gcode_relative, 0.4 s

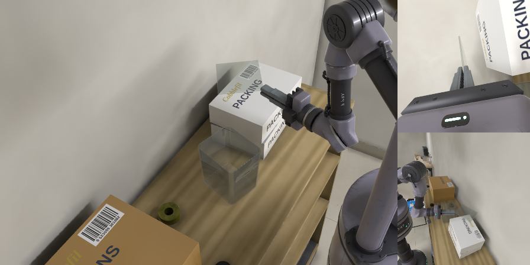R 506 199 1393, 87 49 -3, -3 -1 -100, 5. Camera -440 540 2250, 69 -9 -71, -20 -98 -7

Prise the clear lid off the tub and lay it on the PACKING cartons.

G91 G1 X21.3 Y-16.6 Z-20.0 A-0.9 B2.2 C-15.8 S0.0
